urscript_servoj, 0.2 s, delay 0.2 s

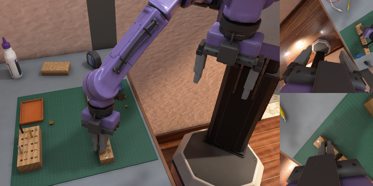R joints 116 -6 -21 69 49 -49 -23, 650 -314 43, 21 3 -98, 14 -99 0, 9. L joints 136 -14 39 48 16 -107 73, 546 -44 318, 0 0 -100, 0 -100 0, 94. Torso joints 762. Camera 1012 8 675, -66 -35 -67, -48 88 1
servoj([2.0310, -0.1023, -0.3683, 1.2045, 0.8613, -0.8615, -0.4060]) # right
rq_move(231) # right
servoj([2.3710, -0.2459, 0.6879, 0.8458, 0.2861, -1.8759, 1.2722]) # left
rq_move(0) # left
set_torso([0.762])

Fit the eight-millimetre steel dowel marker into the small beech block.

servoj([2.0270, -0.1012, -0.3675, 1.2010, 0.8615, -0.8617, -0.4054]) # right
rq_move(239) # right
servoj([2.3692, -0.2467, 0.6876, 0.8427, 0.2868, -1.8781, 1.2727]) # left
